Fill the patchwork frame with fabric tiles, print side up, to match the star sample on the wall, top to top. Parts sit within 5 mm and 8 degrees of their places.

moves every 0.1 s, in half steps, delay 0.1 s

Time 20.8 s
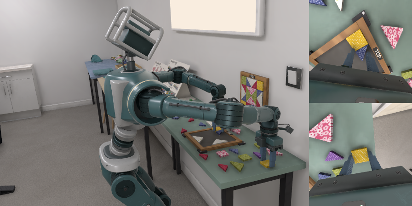C517 R608659517500600500531500405043e556583466 L576655599500600501588500452034e530588657

hold
R500498500 L500498500
R500486500 L500490500
R500472500 L500480500500500500540
R496456505 L502470505500502500540
R487448512e494478493 L507466515501504498540
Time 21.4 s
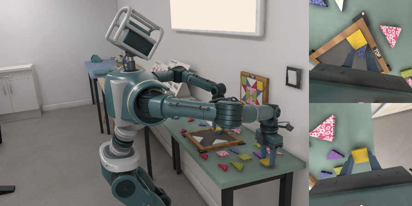C517 R608656517500600500531500405043e555582466 L576652599500600501588500452034e530586657

R468454529e495474496 L520470537503510497540
R448466547 L534478562504518495540
R429482565500502500500 L545490585504526495533
R416494577 L555500599507530494500
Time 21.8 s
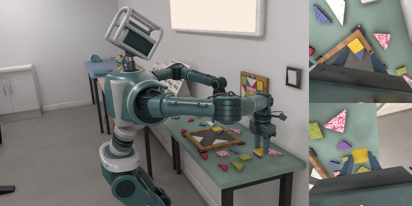C517 R601646523500600500531500405043e554577465 L580646607503600502583499445069e528583661

R412500582 L557514605509530493500e485500522
R411502584 L555524604509530493500e491502518
R409504583501502503500 L549526591507526494500
R409510583 L540528570506522496500
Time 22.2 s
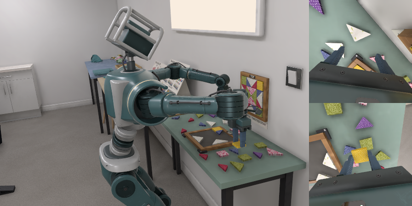C517 R582645540501600500530499405043e558576470 L592648630508599507569499427093e525583666

R410516582 L524524545505514498500
R413520579e534500575 L511518521503506497500
R425520570500502500500 L505510508
R439520556
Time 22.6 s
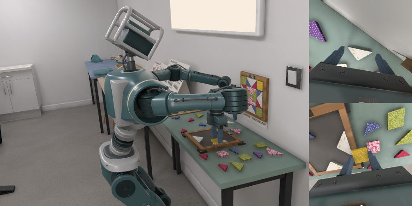C517 R562648558500600500529500404043e565576485 L598653641511599509560500420093e524586667

R461516535
R481510516
R493506506
hold
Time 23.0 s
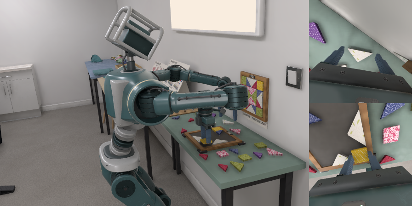C517 R552652567500600500528500404043e569578495 L599654642512599509560500420093e524587667

hold
hold
hold
R500508500 L498508499
R499514497 L498516499497500501500
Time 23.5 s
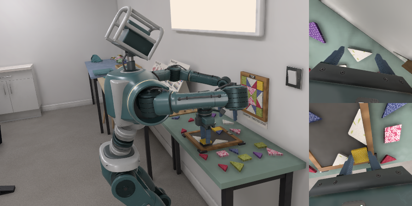C517 R552652567500600500528500404043e569578496 L599654642512599509560500420093e524587667

R497512497 L499520502
R498506495 L500518500
L500514500
R500502500501502498510 L500508500500500500481
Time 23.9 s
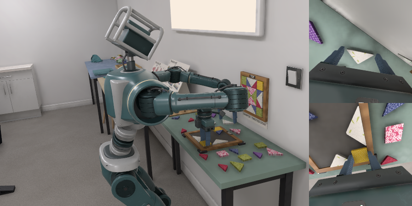C517 R551655566500600500528500404043e569580495 L598658642511599508560500420093e524589667

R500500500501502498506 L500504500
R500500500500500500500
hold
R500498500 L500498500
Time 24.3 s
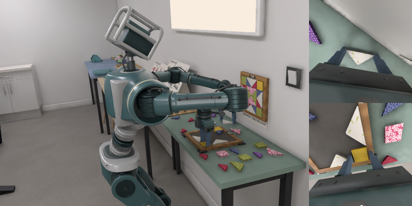C517 R551655566500600500528500404049e569580495 L598658642511599508560500420083e524589666

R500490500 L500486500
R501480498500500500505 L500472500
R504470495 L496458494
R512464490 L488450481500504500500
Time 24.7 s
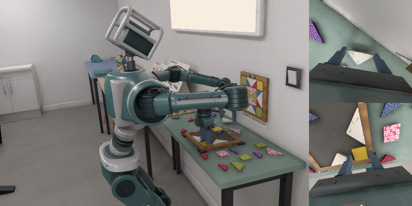C517 R552652566500600500528500404054e569579495 L598654641511599508560500420083e524588667

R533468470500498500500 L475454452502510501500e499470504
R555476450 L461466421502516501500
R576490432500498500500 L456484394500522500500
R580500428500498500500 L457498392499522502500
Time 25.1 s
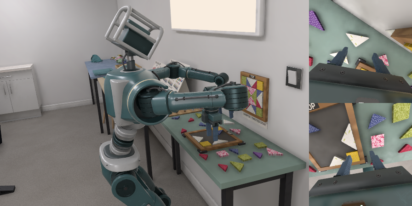C517 R561645558501600500529500404054e566575486 L592645628513599508552500415074e524582668

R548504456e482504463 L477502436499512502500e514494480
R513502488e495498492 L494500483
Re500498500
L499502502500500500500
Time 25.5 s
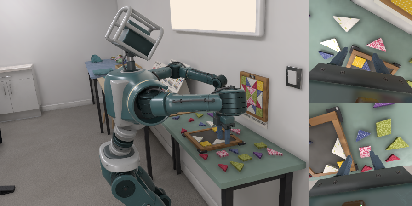C517 R570646550500600500530500405054e561576476 L587646617512599507545500411074e526582664

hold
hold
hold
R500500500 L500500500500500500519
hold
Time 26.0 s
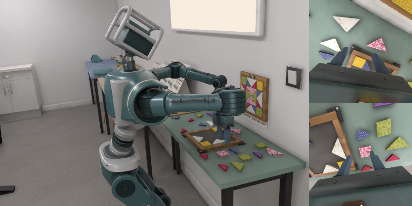C517 R570646550501600500530500404054e561576476 L587646617513599507545500411074e526582664

hold
R500498500
hold
hold
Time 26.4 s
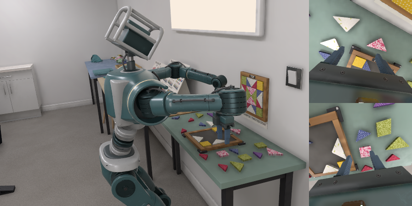C517 R570646550501600500530500404054e561576476 L587646617513599507545500411093e526582664

R497500503 L501498503
R493500508 L504498506
R479500522 L510498519501496496500
R458502544 L518500539504492495500
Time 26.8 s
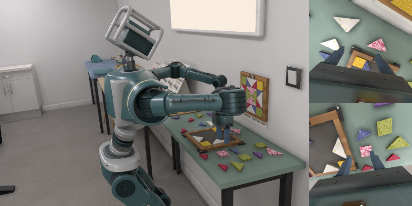C517 R569646550501600500530500404054e562576477 L588646617513599507545500411093e526582664

R444508558500502500500 L527504559505490491500
R438518562 L536510575506490489500
R448522553 L538520576506488489500
R467522532 L534530568506490489500
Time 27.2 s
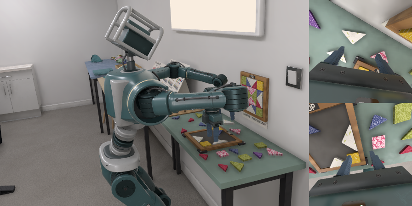C517 R558648562501600500529500404054e567577489 L593646629518598511551501414093e524582667

R484514515 L526532550505492491500
R494506504 L513526528
R500502500 L507516511
L503506503501500498500e500498500
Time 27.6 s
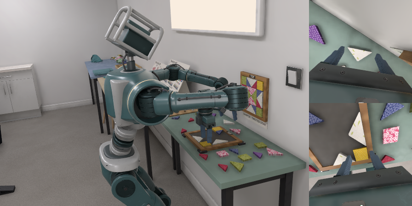C517 R553651567501600500529500404054e569578495 L599653641522596516556501417093e523586669

Le500494500
hold
hold
R500500500
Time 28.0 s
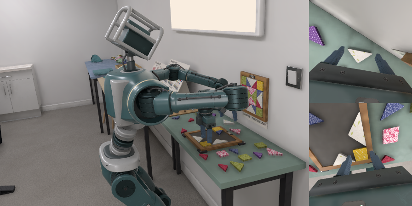C517 R553651566500600500529500404054e569579494 L599653641523596516556500417093e523586669

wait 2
R500508500499502502500
R500518500
R500520500500502500500
R500518500e501502503
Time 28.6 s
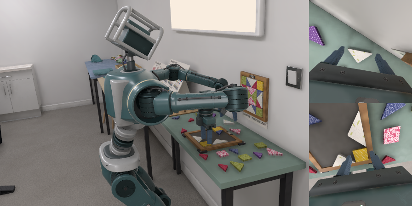C517 R553653566500600500528500404054e569580495 L599653641523596516556500417093e523586669

R500514500
R500508500500500500481
hold
hold
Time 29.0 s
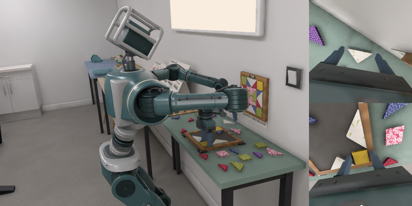C517 R553656566500600500527500404049e569580495 L599653641523596516556500417093e523586669

hold
R500498500
R500490500
R500478500
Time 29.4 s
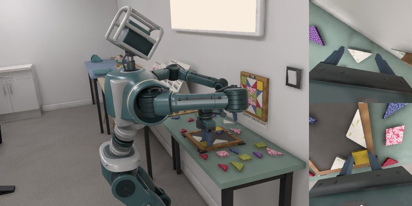C517 R553655566500600500527500404043e569580495 L599653641523596516556500417093e523586669

R500466500
R502460501
R506464502
R515474506
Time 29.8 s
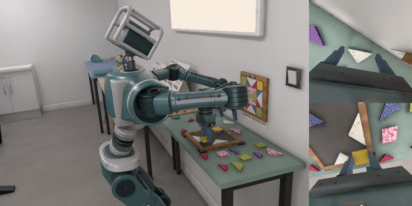C517 R553648567500600500527500404043e568577494 L599653641523596516556500417093e523586669

R540488513
R567500521
R590512527
R602518530
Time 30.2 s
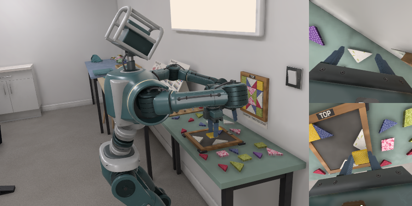C517 R562646569500600500527500404043e569576495 L599653641523596516556500417093e523586669

R596522528501498498500e506510534
R579524523
R550518514
R523514507
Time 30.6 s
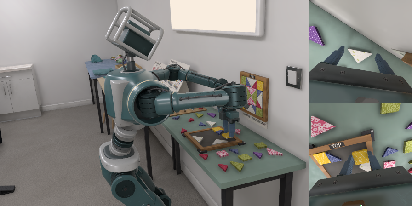C517 R582650575499600500528500404043e570579503 L599654641523596516556500417093e523586669

R509508503
hold
hold
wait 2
R498512499 L500510500
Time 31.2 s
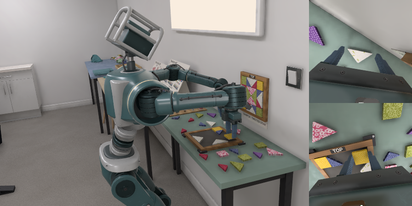C517 R585652577500600500528500404043e570580504 L599653641523596516556500417093e523586669

R498522499 L500518500500498500500
R503518499 L500520500
R505508498 L498518499
L498514499497500501500
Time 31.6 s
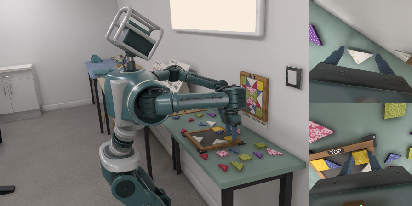C517 R585655576500600500528500404043e570582504 L599656641523596516557500418093e523587668

R500500500500500500510 L500508500497500501481
R500500500500500500506 L500504500500500500500
hold
hold
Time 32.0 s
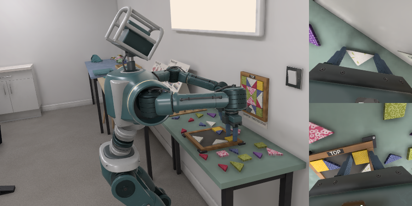C517 R586656576500600500528500404052e570582504 L599658641522596515557500418083e523589668

R500498500 L500498500
R500490500 L500488500
R500478500500500500505 L501472498
R500466494e500492496 L498456493e499472502
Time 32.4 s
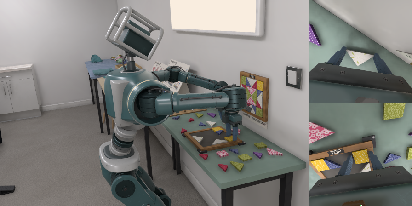C517 R586654576500600500528500404049e570582504 L599657641522596516557500418083e523588669

R502460484e497480484 L495448485500504500500
R504466461502498501500e493476461 L488454459500508500500
R505474436 L480466428500514500500
R505488412500498500500 L472484402502520501500
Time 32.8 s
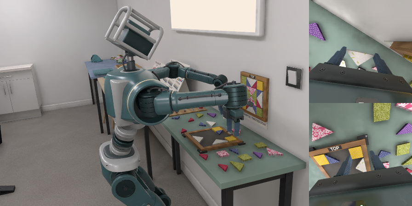C517 R586647570500600501529500404054e569578499 L597647634524596514554500416083e523582669

R507502396 L468498386500522500500
R507514390499498502500 L466510380500522500500
R508522394499496502500 L465518382500524500500e530504449
R507528407 L470524397500522500500
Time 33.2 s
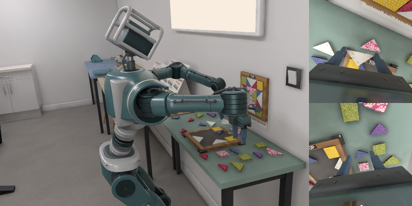C517 R588647547500600501530501405054e563578479 L590647609526596511538501408083e528582661

R505530425 L475524418500516500500
R502524454 L485520449500510500500
R500518478 L494512476
R501510492498498499500 L496508492
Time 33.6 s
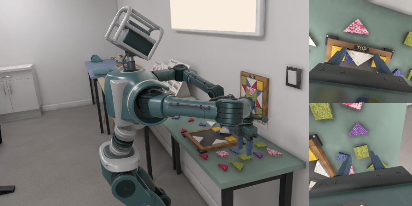C517 R589653533500600501531501405054e556581467 L586651593527596509528501404083e533584652

hold
R500500500500500500500 L500500500
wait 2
L502504501
L503508499
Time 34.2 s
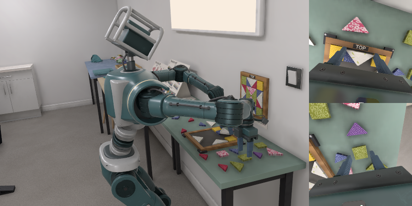C517 R589654532500600500532500405054e556582466 L585652593527596509528501404083e533584651

L502510501
L501506503
L501502503
L502502501500500500510
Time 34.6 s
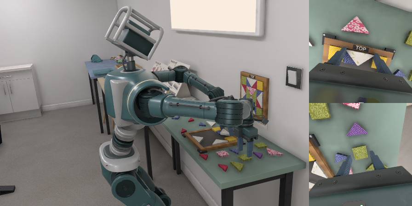C517 R589654532500600500532500405054e556582466 L586654593527596509528501404083e533585651

L500500500500500500506
hold
hold
hold
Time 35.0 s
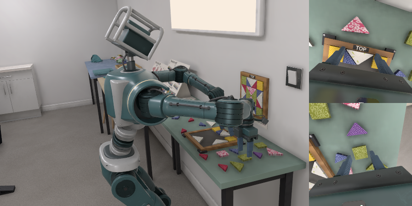C517 R589654532500600500532500405054e556582466 L586654593527596509528501404089e533585651

L502492501
L500482500500502500466
L499472502502504501500
L498466506503512503500
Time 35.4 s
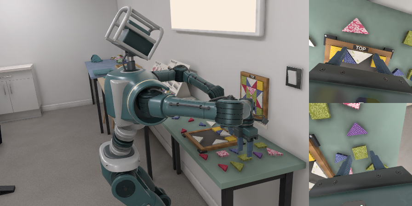C517 R589654532500600500532500405054e556582466 L586652593527596508528501404080e533584652

L494470511505530508500
L489478517508550512500e491476518
L483490523511568517500
L481498527512582519500
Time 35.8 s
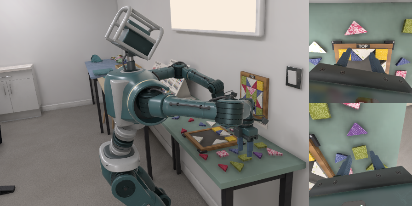C517 R589654532500600500532500405054e556581466 L584645596522597507498507400055e532580654

L481504529512588519500
L480508531510590519500
L481512529506590519500e487506523
L481516527502588518500e488508521
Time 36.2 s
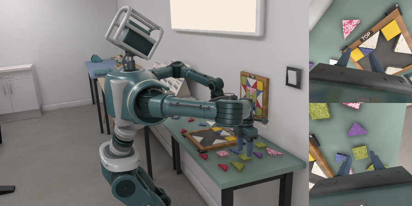C517 R589654532500600500532500405054e556581466 L580646602512599504442510419055e529580659

L485516524501578513500e489506517
Re501494503 L488516521500562511500
L491512514500538506500
L495508507499518504500
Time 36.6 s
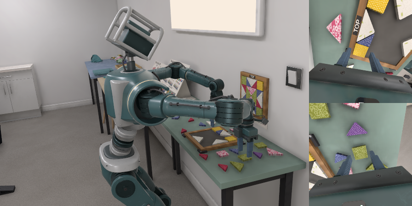C517 R589654532500600500532500405054e556581467 L576650608502600500405502468055e527582663

L499504502499508502500
hold
hold
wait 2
L500510496
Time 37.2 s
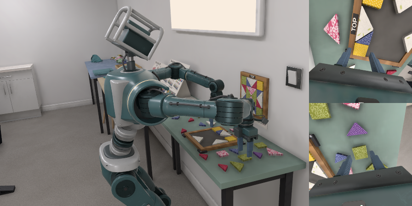C517 R589654532500600500532500405054e556581467 L576650608501600500404501473055e526582664

L501518492
L502520494
L501518496
L501514498
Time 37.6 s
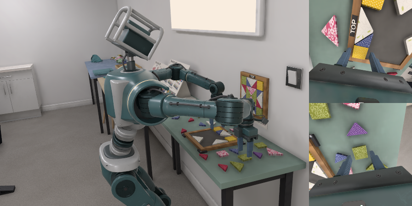C517 R589654532500600500532500405054e556581467 L576653607501600500404501473055e527584663

L500508500499500502480
hold
hold
L500500500
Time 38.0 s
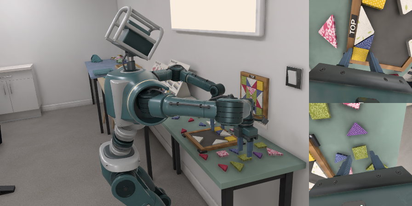C517 R589654532500600500532500405054e556581467 L576656607500600500404500473048e527585662

L500498500
L500490500
L500480500
L500468500
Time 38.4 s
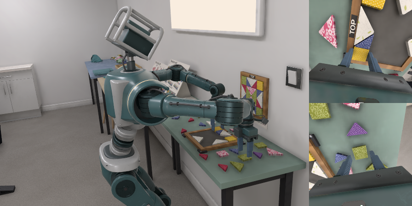C517 R589654532500600500532500405054e556581467 L576655607500600500404500473043e527585662

L500460500
L497464501502496501500
L492474499502488501500
L479488494500468500500
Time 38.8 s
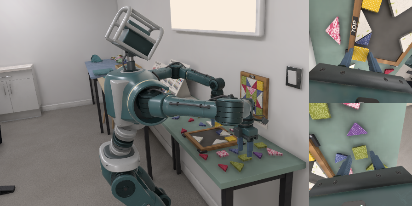C517 R589654532500600500532500405054e556581467 L576647607500600500404500472043e527581663

L465496491500448500500e491490514
L451500488500430500500e491490514
L442500485500416500500e491494514
L438504483500410500500e491496512
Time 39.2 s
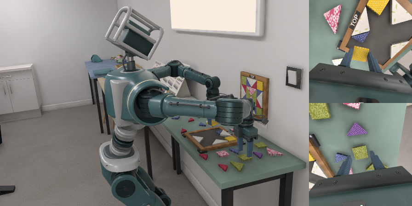C517 R589654532500600500532500405054e556580467 L570645605500600500417500445043e525579665

L438510483500410500500e491496512
L439514486500410500500
L441518486500412500500
L447520487499422502500
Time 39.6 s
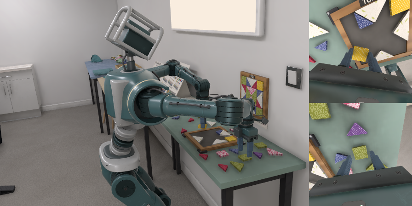C517 R589654532500600500532500405054e556580467 L555647601501600501478501402043e523579668

L457520488499438502500
L473516492500460500500
L488510498500480500500
L496506499
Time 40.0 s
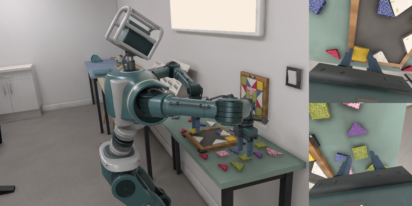C517 R589654532500600500532500405054e556580467 L546651599501600501524500403043e523582669

L498502499500498500500
hold
hold
hold
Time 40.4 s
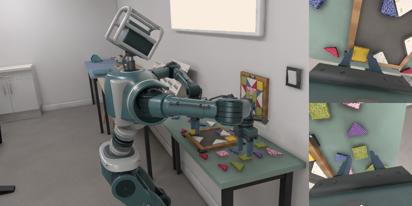C517 R589654532500600500532500405054e556580467 L545652599500600501528500404043e523582669

R500508500 L502512501e503500497
R500516500e504508506 L500522500
R500520500 L498518499
R500520500 L497508501
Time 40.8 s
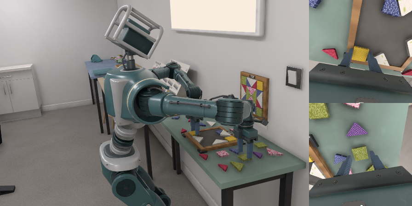C517 R589656532500600500532500405054e556581467 L545655599500600501528501404043e523583668

R502512501 L497502501
R500508500500500500481 L497502501500498500510
L500500500500498500506
hold
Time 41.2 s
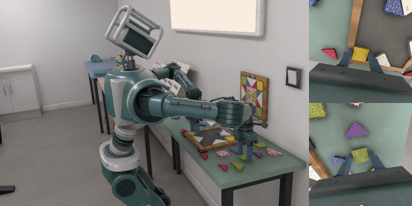C517 R589659533500600500532500405054e557582467 L545656599501600501529500404052e523583669

hold
hold
hold
hold
